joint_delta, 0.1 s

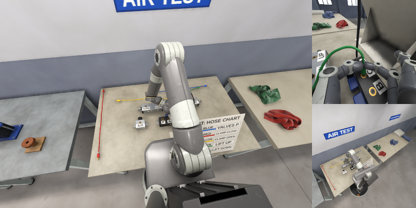R joints -4 54 10 116 -78 97 -122, 362 -121 93, -48 -79 -38, -85 52 -1, 0, tips 0 -14 158, 30 94 176, 0 10 161, -30 94 177. Torso joints 843. Base. Camera 8 145 849, 54 -9 -84, -16 -99 0

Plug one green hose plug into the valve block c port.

R491506503488504507494499t500509495i500504498m500484491r500504498 B500500500
